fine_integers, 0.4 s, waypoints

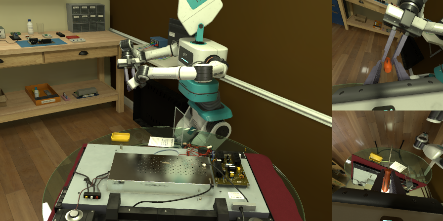R 481 21 249, 0 57 -82, -100 -1 0, 26. L 481 47 262, 0 -82 -58, -87 -29 41, 45. Base. Camera 923 1664 888, -34 -84 -42, -94 35 6
48110,2148,24914,-18814,18662,5916,2552,48149,4694,26188,19471,-11218,5851,4498,0,0,0

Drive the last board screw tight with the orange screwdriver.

48108,2140,24927,-18825,18639,5946,5,48173,4752,26189,19476,-11212,5868,569,0,-3,-1
